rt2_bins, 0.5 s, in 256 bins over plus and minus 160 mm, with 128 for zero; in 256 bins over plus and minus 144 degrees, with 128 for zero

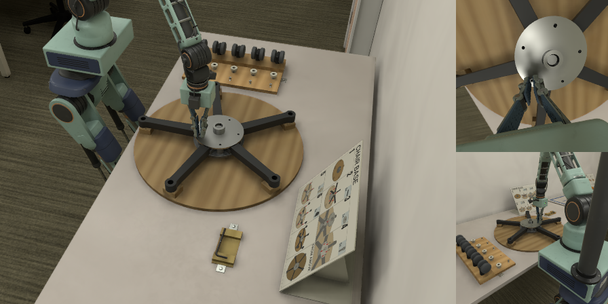R 484 -234 79, 1 0 -100, 100 3 1, 7. Base. Camera 848 -1335 1116, -17 69 -70, 97 25 1

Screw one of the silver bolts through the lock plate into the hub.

0 129 128 128 128 128 75 255 128 128 128
